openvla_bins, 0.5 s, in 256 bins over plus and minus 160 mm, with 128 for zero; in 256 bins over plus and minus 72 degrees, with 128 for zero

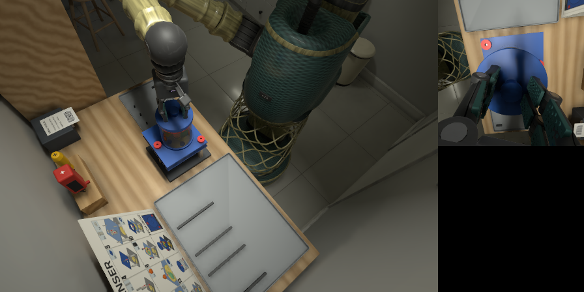R -130 -104 719, -9 46 88, -96 19 -20, 44. Camera 879, 9 -47 -88

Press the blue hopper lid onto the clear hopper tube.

142 107 109 128 128 128 191
